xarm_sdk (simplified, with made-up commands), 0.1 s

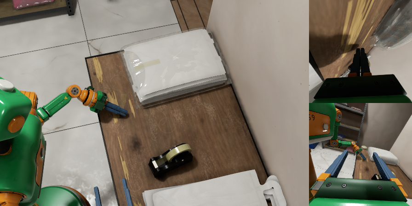R 357 -68 282, -25 97 -7, 95 25 16, 80. L 379 323 24, 86 -16 -48, 47 61 64, 2. Camera 451 -440 1567, 3 46 -89, 100 0 3
right.set_servo_cartesian([356.9, -67.9, 281.8, 113.4, -79.8, 171.2])
right.set_gripper_position(850)
left.set_servo_cartesian([378.6, 322.9, 23.8, 126.7, 37.2, 103.8])
left.set_gripper_position(17)

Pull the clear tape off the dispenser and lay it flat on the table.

right.set_servo_cartesian([356.8, -68.2, 281.7, 113.1, -79.7, 171.5])
left.set_servo_cartesian([377.4, 323.7, 24.7, 133.6, 43.8, 112.8])
left.set_gripper_position(177)
